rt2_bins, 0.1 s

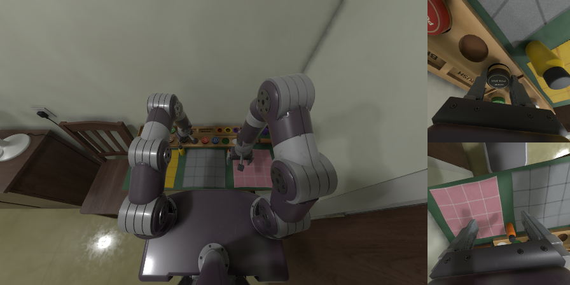R 326 -127 152, 0 0 -100, 0 100 0, 94. L 537 198 47, 21 20 -96, -64 76 2, 48. Base. Head 0 58. Camera 12 0 845, 53 0 -85, 0 -100 0

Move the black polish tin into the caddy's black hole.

0 128 128 128 128 128 128 0 128 128 126 128 128 128 134 128 128 128 128 128
